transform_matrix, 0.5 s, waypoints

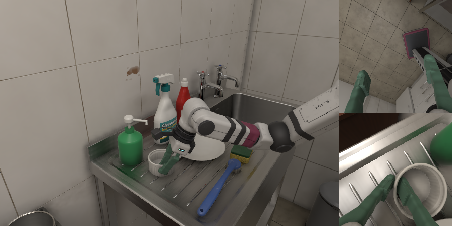R 550 -367 34, 44 0 -90, 0 -100 0, 5. L 271 287 371, 0 0 -100, 0 -100 0, 100. Camera 594 198 499, -9 -89 -44, -99 10 1
right matrix: 0.900 0.001 0.435 0.550 0.000 -1.000 0.001 -0.367 0.435 0.000 -0.900 0.034; gripper: 0.005
left matrix: 1.000 0.000 0.000 0.271 0.000 -1.000 0.000 0.287 0.000 0.000 -1.000 0.371; gripper: 0.100

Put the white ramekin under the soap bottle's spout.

right matrix: 0.900 0.001 0.435 0.550 0.001 -1.000 0.001 -0.368 0.435 -0.001 -0.900 0.057; gripper: 0.000
